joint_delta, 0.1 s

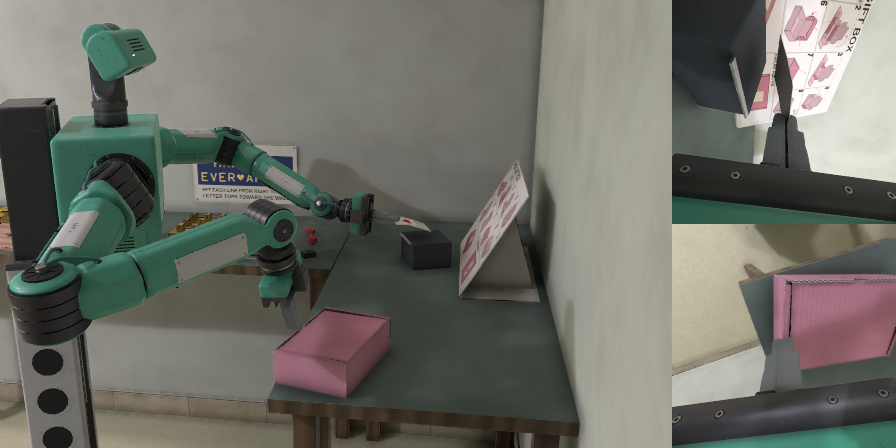R joints 121 105 -116 132 -88 83 -127, 376 -440 147, 19 20 -96, 39 88 26, 0. L joints 77 53 -102 94 -75 -18 67, 747 208 126, 80 -59 -9, 7 -5 100, 0. Torso joints 590. Base. Camera 212 -1707 714, 18 94 -29, 98 -19 -1

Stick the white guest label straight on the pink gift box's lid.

R500499500499501500500500 L525465487520599502417499 B500500500
